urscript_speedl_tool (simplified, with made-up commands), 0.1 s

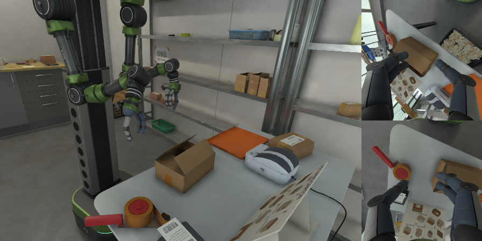R -171 378 744, 7 100 -5, 36 2 93, 58, tips 0 -38 146, 12 37 147, -12 37 146. L -38 385 1141, -9 81 -58, 40 56 72, 54, tips 0 36 145, 12 -35 147, -12 -35 147. Base. Camera 666, 1 39 92, 100 -4 0

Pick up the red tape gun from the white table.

right: speedl(in_tool([0.000, 0.000, 0.000, 0.00, 0.00, 0.00]), a=5)
right: rq_move(139)
right: set_thumb([0.000, 0.000, 0.000])
right: set_index([0.000, 0.000, 0.000])
right: set_middle([0.000, 0.000, 0.000])
left: speedl(in_tool([0.000, 0.000, 0.000, 0.00, 0.00, 0.00]), a=5)
left: rq_move(145)
left: set_thumb([0.000, 0.000, 0.000])
left: set_index([0.000, 0.000, 0.000])
left: set_middle([0.000, 0.000, 0.000])
set_base([-0.021, -0.323, 0.39])
